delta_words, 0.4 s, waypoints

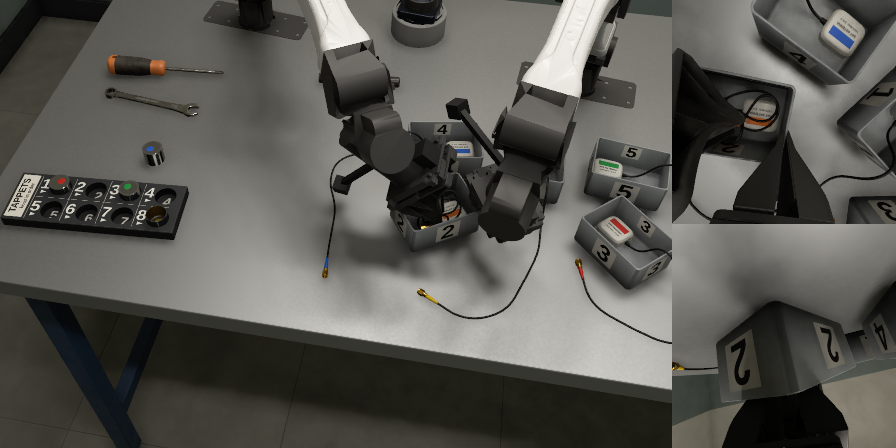R 137 819 676, 76 64 -13, 23 -7 97, 15. L 194 802 692, -10 97 24, 93 0 37, 2. Camera 851, -1 78 63, 100 1 0

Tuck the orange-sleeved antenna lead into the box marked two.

R left 46 up 35 away 8 tipaway 2 cw 4 tipleft 1 close 1 L right 0 tipaway 0 close 2
